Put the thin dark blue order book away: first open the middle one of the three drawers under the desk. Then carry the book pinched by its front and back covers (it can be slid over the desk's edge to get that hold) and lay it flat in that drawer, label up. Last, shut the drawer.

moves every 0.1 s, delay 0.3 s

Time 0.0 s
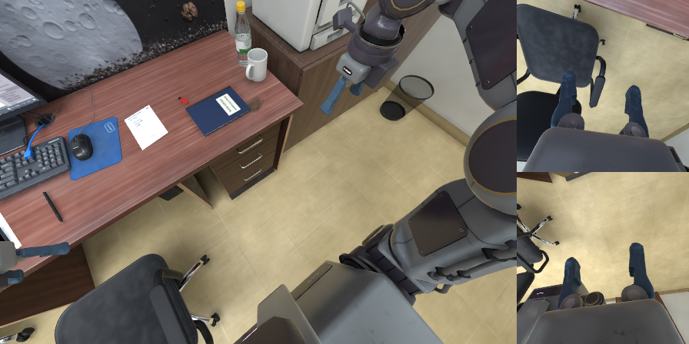C567 R542569319500600500581500558072e551523263 L389598241500600500581500558072e442531203

hold
B498498506
B495493521
B490487539
B487482551
B487481553
B489485545
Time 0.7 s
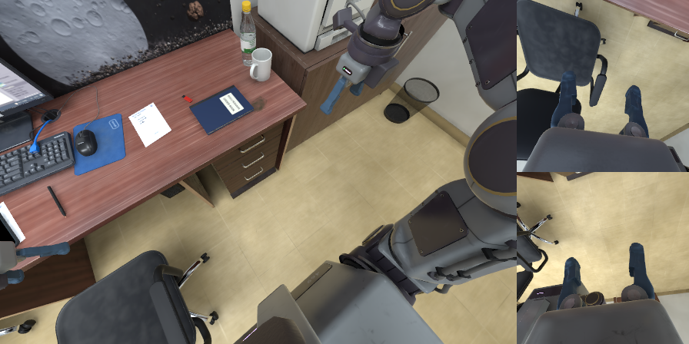C567 R542569319500600500581500558072e551523263 L389598241500600500581500558072e443531203

B493491527
hold
hold
hold
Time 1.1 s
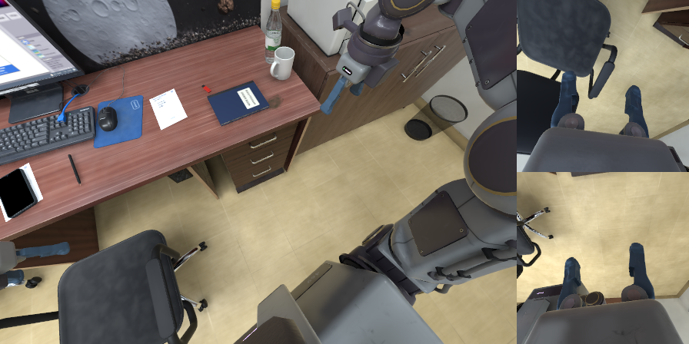C567 R542569319500600500581500558072e551523263 L389598241500600500581500558072e442531203

hold
hold
hold
hold
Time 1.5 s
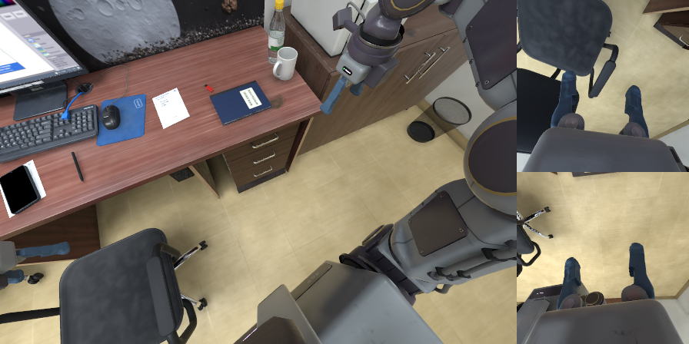C567 R542569319500600500581500558072e551523263 L389598241500600500581500558072e442531203

R500502500 L500502500
R500508500e500508500 L500508500e500508500
R500516500e501516500 L500516500e500516500
R500522500e502523500 L500522500e500523500
R500521500e502522500 L500521500e500522500
R500514500e501515500 L500514500e500515500
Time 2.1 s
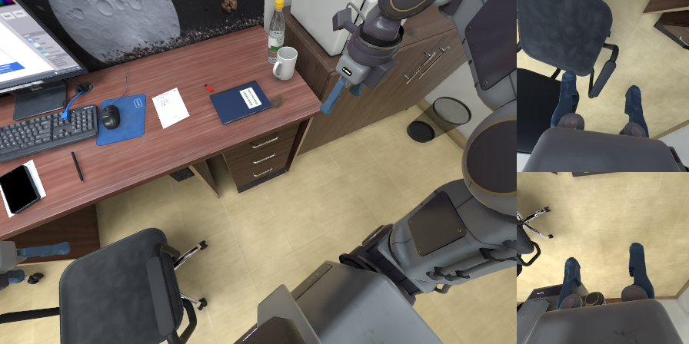C567 R542570319500600500581500558072e551524263 L389599241500600500581500558072e442532203

hold
hold
hold
hold
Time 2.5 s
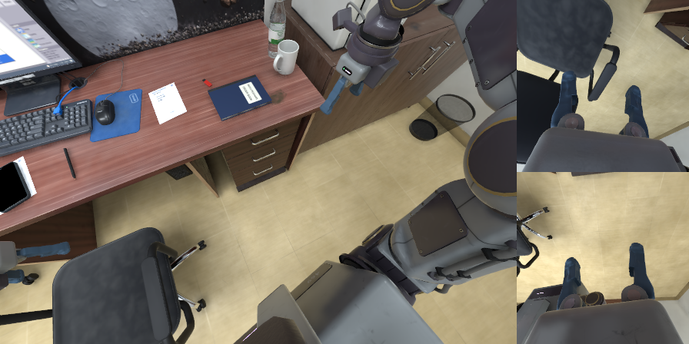C567 R542569319500600500581500558072e551523263 L389598241500600500581500558072e442531203

R499501500500501501500
R492507502499505503500
R480517505497514509500
R464531510494526515500e499503509
R450545514492540520500e499504512
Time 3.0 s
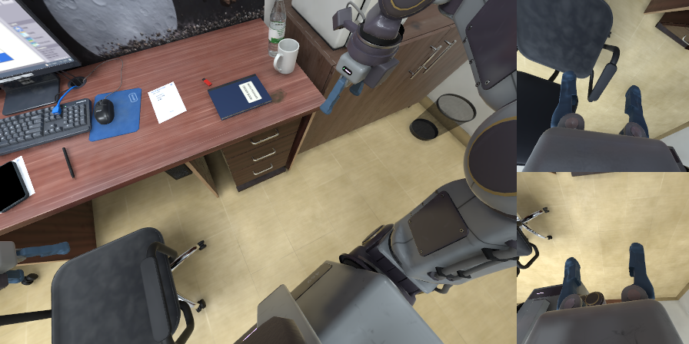C567 R542569319499600500582500558072e551523263 L389598241500600500581500558072e442531203

R443558518490553523500e498506515
R443571520489563521500e497507517
R452581520489570517500e497508518
R467588515491572511500e497509518
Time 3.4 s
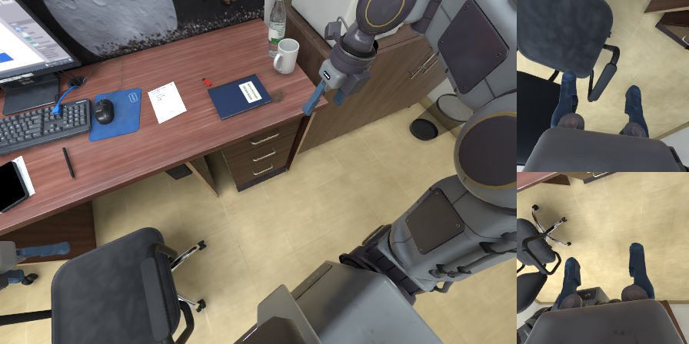C567 R530580323483598496594517531072e550524267 L389598241500600500581500558072e442531204

R485589508495570504500e497509517
R503584500500563498500e498508515
R516572493505553494500e498507513
R523557489508541492500e498506511
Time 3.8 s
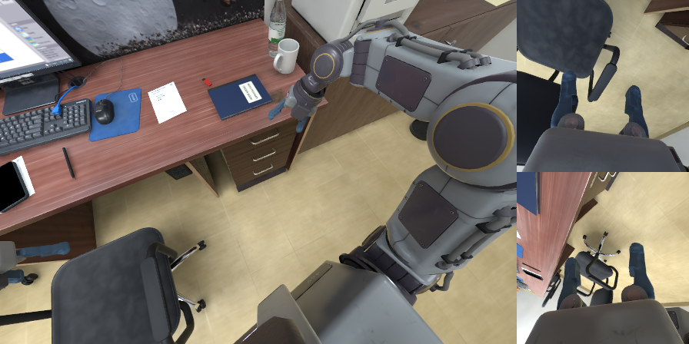C567 R515605329465594504584533457072e549527274 L389598241500600500581500558072e442531203

R523540489509530492500e498505508
R518525491507520494500e498504506
R511513495505511496500e499502503
hold
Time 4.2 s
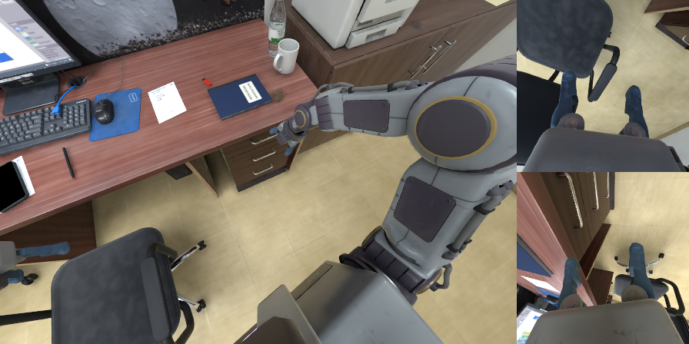C567 R519628327478595523549532419072e549530278 L389598241500600500581500558072e442531204

hold
hold
hold
R497522508505500503460
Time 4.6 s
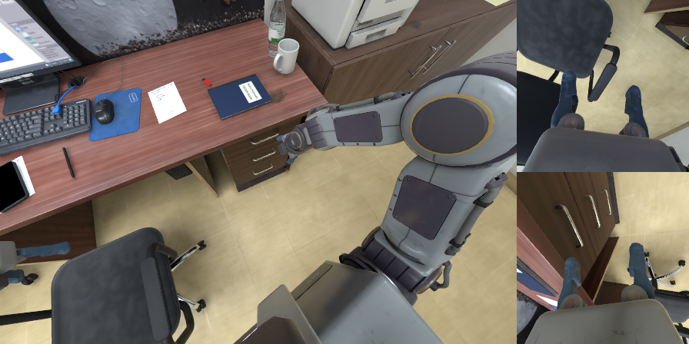C567 R522632326485594531540534415072e549530279 L389598241500600500581500558072e442531204

R493544515511500505460
R490562521515500507460
R489568523517500508500
R489570523518500509460
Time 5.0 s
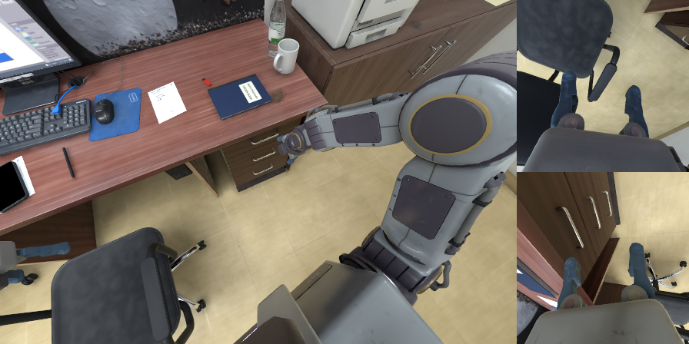C567 R522634326485594532540535415072e548531280 L389598241500600500581500558072e442531204

R490570523519500509500
R490570523519500509500
R489571523519500509500e482586523
R489571522519500509500e485590514
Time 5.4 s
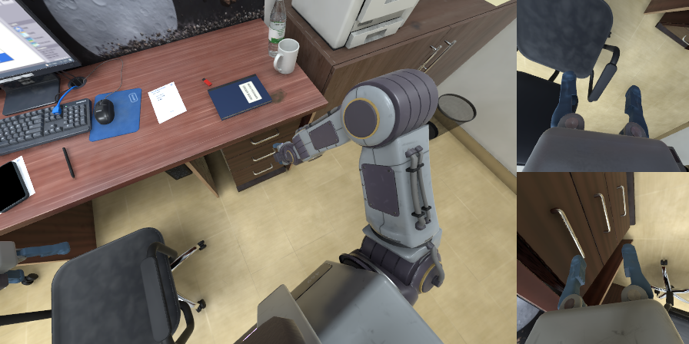C567 R518657334477584549536554424044e539554297 L389598241500600500581500558072e442531203

R490571522519500509500e490595505
R490569522518500509500e496595496
R490567523517500508500
R488557526513500506500
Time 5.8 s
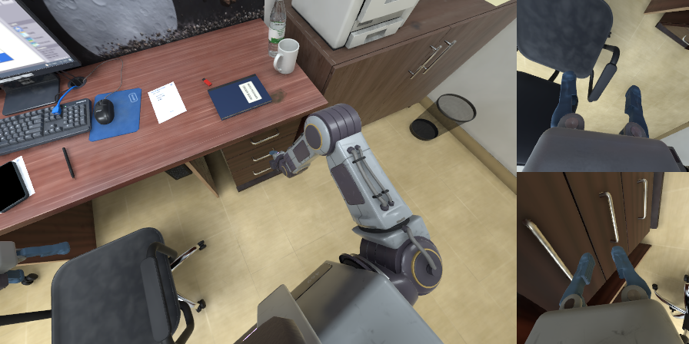C567 R514679342470570565530571436026e534582304 L389598241500600500581500558072e442531203

R487546529509500504500
R487532527
R489522523
R493512515
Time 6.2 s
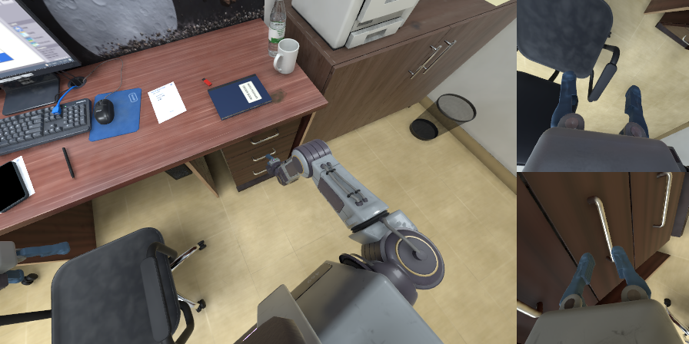C567 R511700351465556575524583449026e535610299 L389598241500600500581500558072e442531204

hold
R498502503
hold
hold
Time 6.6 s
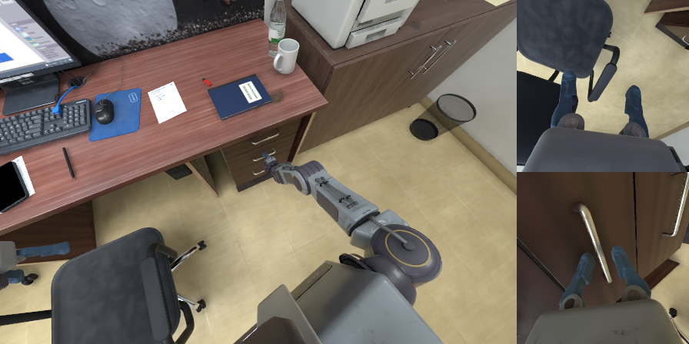C567 R507707358465553577523585452026e537621294 L389598241500600500581500558072e442531204

hold
R498501503500500501474
R497503505
R497503505
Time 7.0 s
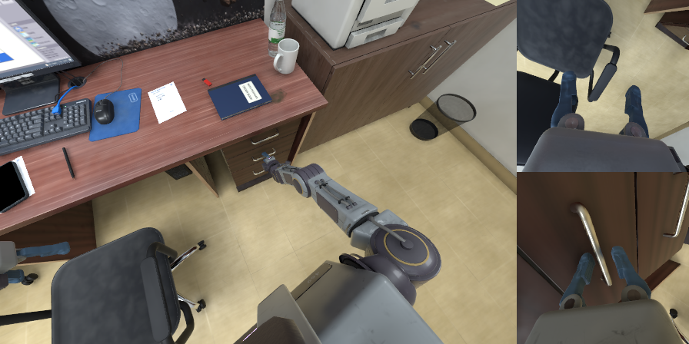C567 R507708358465553577523585452026e537621293 L389598241500600500581500558072e442531203

R499502502
R501501497501499500500
R504501491
R510502478500500500500
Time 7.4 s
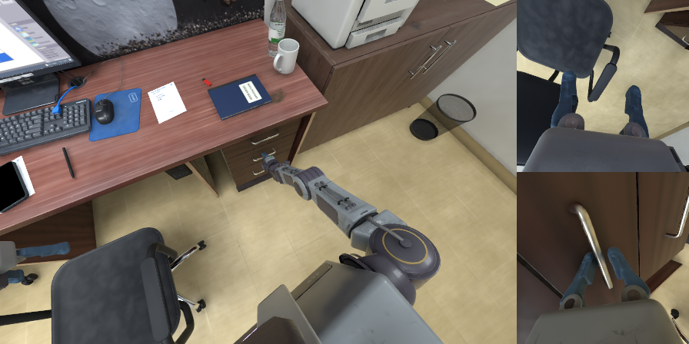C567 R506708360464553577522585452008e538624292 L389598241500600500581500558072e442531203

R516502465499500500500
R523502452498500499500
R527502442498500499500e493479509
R530502436497500499500
